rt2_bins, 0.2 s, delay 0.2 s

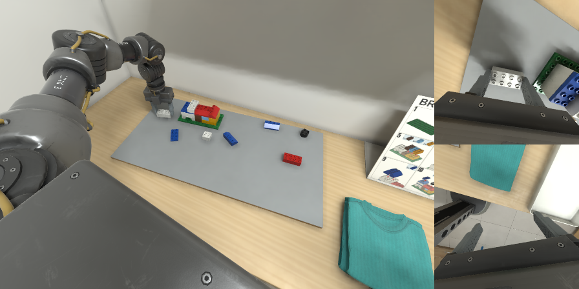R 313 -409 284, 0 0 -100, 61 -79 0, 110. L 543 591 37, 0 0 -100, 42 -91 0, 62. Base. Head 32 51. Camera 115 40 611, 53 33 -78, 53 -85 0

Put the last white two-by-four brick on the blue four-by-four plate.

0 128 128 128 128 128 128 1 130 126 138 128 128 100 133 128 128 128 128 128
